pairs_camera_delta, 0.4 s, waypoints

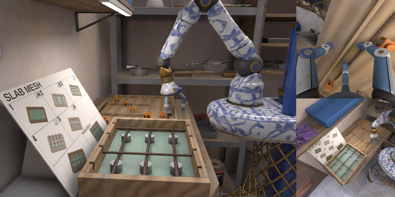R 130 58 1179, 23 94 25, -97 22 9, 71, tips 0 -44 147, 38 20 147, -37 21 146. Base. Camera 390, 1 -96 -26

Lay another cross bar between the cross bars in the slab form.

position x=-16 y=-1 z=+4 rotation rx=+0.3 ry=-5.4 rz=-1.2 grip=+2 thumb thumb_x=+0 thumb_y=-1 thumb_z=+0 index index_x=+0 index_y=+2 index_z=+0 middle middle_x=-1 middle_y=+2 middle_z=+0 | base forward=+0 left=+0 turn_left=+0.0
